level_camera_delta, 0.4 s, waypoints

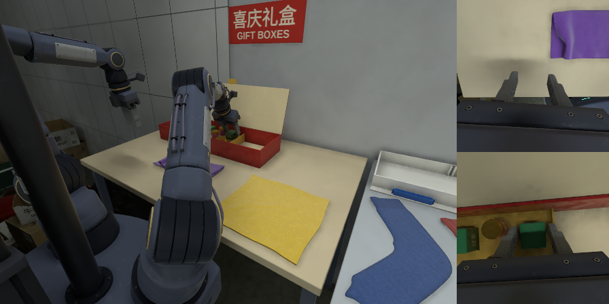R 9 368 977, 28 87 41, 82 1 -57, 50. L -360 263 816, 9 99 11, 76 0 -65, 48. Base. Camera 433, -1 44 90, 100 3 0

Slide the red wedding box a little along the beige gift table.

R501459492500500500500 L500500499 B500500500
